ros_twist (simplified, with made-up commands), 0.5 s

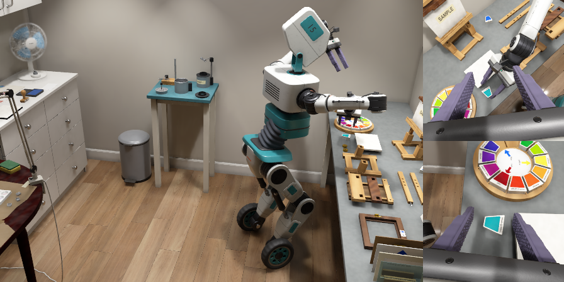R 404 -72 865, 38 50 -78, 80 -60 0, 70. L 335 -43 1202, 27 -58 -77, -91 -42 0, 70. Base. Camera -1157 -2072 1958, 30 84 -45, 94 -33 1

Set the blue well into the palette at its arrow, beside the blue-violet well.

right_twist: {linear: {x: -0.039, y: -0.264, z: 0.007}, angular: {x: -0.03, y: 0.03, z: -0.21}}
right_gripper: {position: 0.070}
left_twist: {linear: {x: 0.000, y: 0.000, z: 0.000}, angular: {x: 0.00, y: 0.00, z: 0.00}}
left_gripper: {position: 0.070}
cmd_vel: {linear: {x: 0.000, y: 0.000}, angular: {z: 0.000}}
